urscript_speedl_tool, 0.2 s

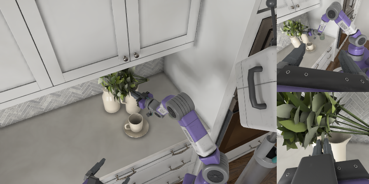R -70 1045 960, -70 13 70, 71 -3 71, 9. L -114 767 343, 44 36 82, 80 25 -54, 94. Camera 1304, -3 73 68, 100 4 0

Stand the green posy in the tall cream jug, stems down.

speedl(in_tool([0.033, -0.038, 0.009, 0.19, -0.23, 0.18]), a=5) # right
rq_move(255) # right
speedl(in_tool([0.000, 0.000, 0.000, 0.00, 0.00, 0.00]), a=5) # left
rq_move(0) # left
